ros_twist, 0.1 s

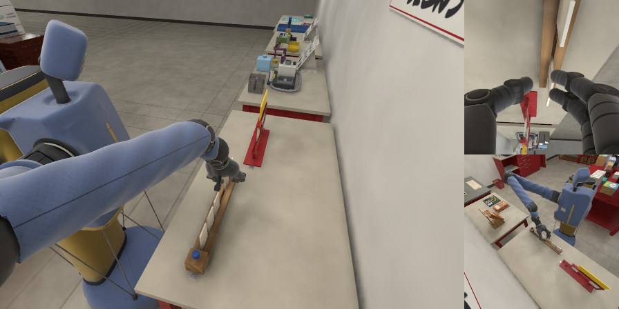R 602 -16 986, 7 50 -86, -99 14 0, 24, tips 0 -24 177, 15 22 178, -15 23 178. Camera 681 -655 1611, -8 78 -62, 99 12 2

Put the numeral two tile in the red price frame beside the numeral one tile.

twist: {linear: {x: -0.078, y: -0.226, z: -0.011}, angular: {x: 0.00, y: 0.00, z: 0.00}}
gripper: {position: 0.024}
thumb: {thumb_x: 0.000, thumb_y: 0.000, thumb_z: 0.000}
index: {index_x: 0.000, index_y: 0.000, index_z: 0.000}
middle: {middle_x: 0.000, middle_y: 0.000, middle_z: 0.000}
